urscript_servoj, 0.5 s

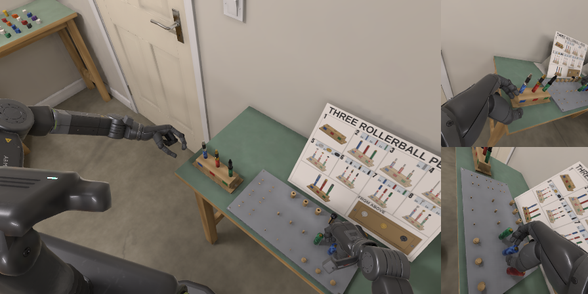R joints 122 108 -128 115 88 -48 -17, 352 -451 45, 0 0 -100, 92 39 0, 30, tips 15 25 124, 24 69 125, 6 69 125, -9 40 66, -21 39 59. L joints 108 35 -143 82 36 35 121, 535 90 82, -34 -75 -57, -91 42 -1, 29, tips 15 -25 125, 24 -69 126, 6 -69 126, -10 -40 66, -21 -39 59. Torso joints 244. Base. Camera 17 -259 868, 57 21 -79, 29 -96 -5
servoj([2.1340, 1.8877, -2.2262, 2.0103, 1.5286, -0.8317, -0.2890]) # right
rq_move(177) # right
set_thumb([0.015, 0.025, 0.124]) # right
set_index([0.024, 0.069, 0.125]) # right
set_middle([0.006, 0.069, 0.125]) # right
set_ring([-0.009, 0.040, 0.066]) # right
set_little([-0.021, 0.039, 0.059]) # right
servoj([1.8828, 0.6037, -2.4966, 1.4313, 0.6216, 0.6050, 2.1106]) # left
rq_move(177) # left
set_thumb([0.015, -0.025, 0.125]) # left
set_index([0.024, -0.069, 0.126]) # left
set_middle([0.006, -0.069, 0.126]) # left
set_ring([-0.010, -0.040, 0.066]) # left
set_little([-0.021, -0.039, 0.059]) # left
set_torso([0.244])
set_base([0.000, 0.000, 0.0000])

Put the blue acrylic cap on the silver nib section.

rq_move(218) # right
set_thumb([0.015, 0.033, 0.124]) # right
set_index([0.024, 0.062, 0.125]) # right
set_middle([0.006, 0.061, 0.125]) # right
set_ring([-0.009, 0.040, 0.065]) # right
set_little([-0.021, 0.038, 0.058]) # right
rq_move(175) # left
set_index([0.023, -0.069, 0.126]) # left
set_ring([-0.010, -0.041, 0.066]) # left
set_little([-0.021, -0.040, 0.059]) # left
set_base([0.000, 0.000, -0.0001])
